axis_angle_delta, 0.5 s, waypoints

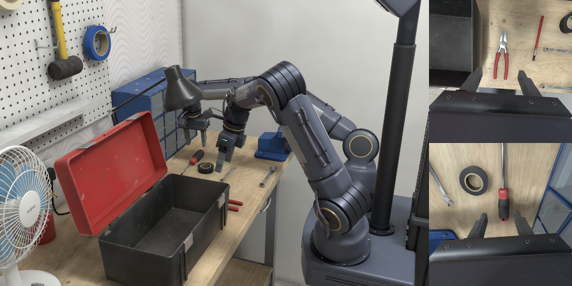R 669 -265 90, 1 -24 -97, 100 5 0, 53. L 453 6 156, 24 0 -97, 0 -100 0, 72. Camera -38 1277 789, 35 -85 -38, -93 -38 -1

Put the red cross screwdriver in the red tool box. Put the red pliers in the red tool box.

right position: 0.0 0.0 0.0; rotation: 0.22 -0.89 -0.40 0.1
left position: -0.5 -0.9 -6.6; rotation: -0.75 0.57 -0.35 0.2
